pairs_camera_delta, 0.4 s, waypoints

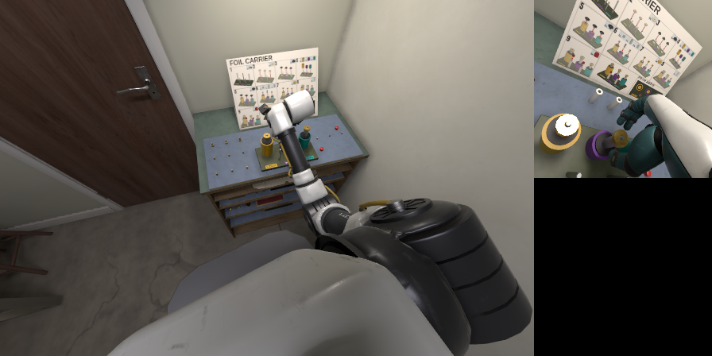R 80 -188 738, 0 52 85, 3 -85 52, 39, tips 15 20 124, 24 74 125, 7 73 125, -10 41 59, -22 41 53. Base. Camera 672, 0 -52 -86

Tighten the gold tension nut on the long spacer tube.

position x=+2 y=+0 z=+0 rotation rx=+0.0 ry=-24.7 rz=-39.8 grip=-1 thumb thumb_x=+0 thumb_y=+0 thumb_z=+0 index index_x=+0 index_y=+0 index_z=+0 middle middle_x=-1 middle_y=+0 middle_z=+0 ring ring_x=+0 ring_y=-1 ring_z=+5 little little_x=+1 little_y=-3 little_z=+5 | base forward=+0 left=+0 turn_left=+0.0
